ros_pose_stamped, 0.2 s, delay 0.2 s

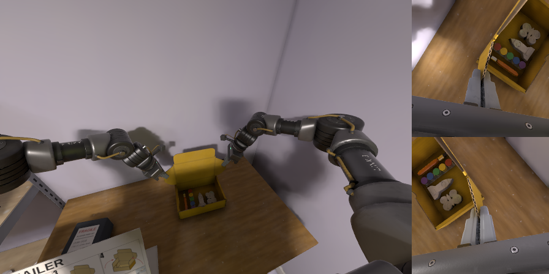R 617 -254 1018, 17 40 -90, 92 -38 0, 3. L 615 49 1017, 17 -40 -90, -92 -39 -1, 3. Base. Camera 139 -23 1549, 79 -22 -57, -26 -97 0
right_pose: {position: {x: 0.6165, y: -0.2538, z: 1.0179}, orientation: {x: -0.811, y: -0.541, z: -0.187, w: 0.123}}
right_gripper: {position: 0.0026}
left_pose: {position: {x: 0.6148, y: 0.0487, z: 1.0171}, orientation: {x: 0.813, y: -0.539, z: 0.186, w: 0.120}}
left_gripper: {position: 0.0025}
base: {forward: 0.0000, left: 0.0000, turn_left: 0.000}

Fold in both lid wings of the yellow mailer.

right_pose: {position: {x: 0.5978, y: -0.2384, z: 1.0171}, orientation: {x: -0.921, y: -0.318, z: -0.215, w: 0.074}}
right_gripper: {position: 0.0036}
left_pose: {position: {x: 0.5974, y: 0.0338, z: 1.0164}, orientation: {x: 0.923, y: -0.314, z: 0.213, w: 0.071}}
left_gripper: {position: 0.0036}
base: {forward: 0.0001, left: 0.0000, turn_left: 0.000}
